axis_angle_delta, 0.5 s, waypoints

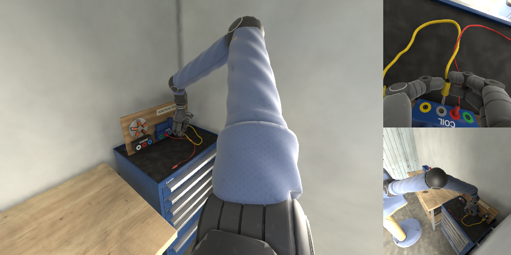R 568 -897 74, 1 0 -100, 3 100 0, 8, tips 0 -17 158, 15 12 160, -15 14 159. Base. Head -64 27. Camera 95 -92 603, 39 -80 -46, -90 -44 0

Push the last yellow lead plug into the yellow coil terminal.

position: 1.4 -3.4 -1.6; rotation: -0.06 0.01 -1.00 8.8; gripper: 0.0; thumb: 0.0 0.5 -0.3; index: 0.0 -0.4 -0.2; middle: 0.0 -0.4 -0.2
base: 0.0 0.0 0.0
